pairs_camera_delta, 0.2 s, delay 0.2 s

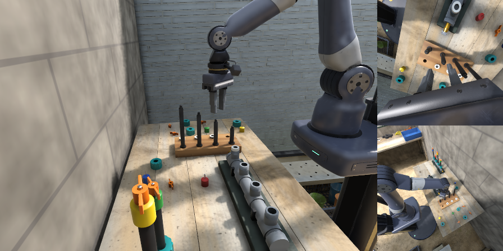R 101 -61 729, 4 92 39, -70 30 -65, 36. Base. Camera 401, -4 -92 -39

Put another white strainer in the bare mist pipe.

position x=-9 y=+35 z=+66 rotation rx=+0.2 ry=+5.5 rz=+2.3 | base forward=+0 left=+0 turn_left=+0.0
